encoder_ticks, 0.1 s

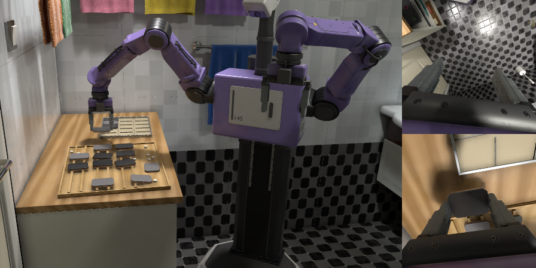R joints 145 15 -73 110 55 -61 -115, 220 -626 70, 1 0 -100, -57 82 -1, 69. L joints 152 28 49 84 0 -116 77, 485 172 317, 0 0 -100, 0 100 0, 94. Torso joints 652. Base. Camera 1521 363 597, -87 -36 -33, -39 92 3
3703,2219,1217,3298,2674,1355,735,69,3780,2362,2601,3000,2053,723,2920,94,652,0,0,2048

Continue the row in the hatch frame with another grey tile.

3741,2304,1120,3277,2652,1364,637,61,3780,2362,2601,3001,2052,723,2920,94,652,0,0,2048
